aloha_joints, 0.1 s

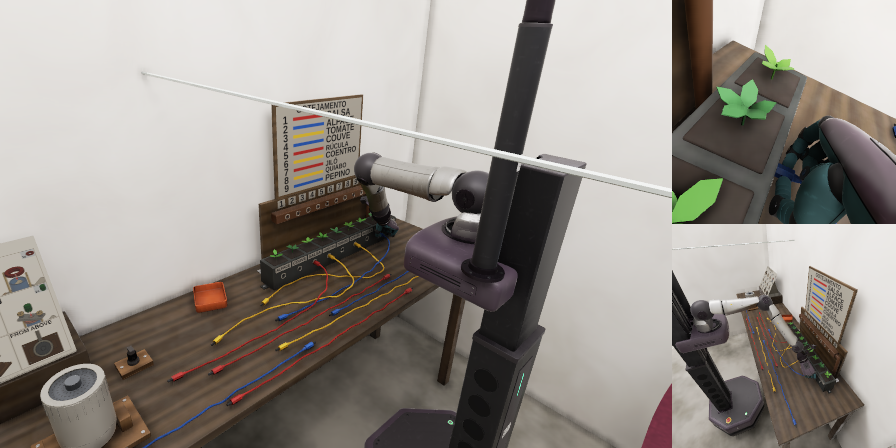R joints 0 94 -45 65 32 12 73, 614 -338 33, 27 0 -96, -2 -100 0, 1, tips 17 36 105, 18 58 107, 7 45 63, -10 43 56, -22 41 51. Torso joints 829. Base. Camera -372 907 834, 65 -63 -43, -69 -72 3
[-0.006, 1.637, -0.793, 1.132, 0.557, 0.213, 1.283, 0.01, 0.017, 0.036, 0.105, 0.018, 0.058, 0.107, 0.007, 0.045, 0.063, -0.010, 0.043, 0.056, -0.022, 0.041, 0.051, 0.829, 0.000, 0.000, 0.000]

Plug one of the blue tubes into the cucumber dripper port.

[-0.010, 1.633, -0.791, 1.136, 0.556, 0.210, 1.279, 0.00, 0.016, 0.035, 0.105, 0.018, 0.059, 0.107, 0.007, 0.044, 0.063, -0.011, 0.044, 0.055, -0.021, 0.041, 0.051, 0.829, 0.000, 0.000, -0.001]
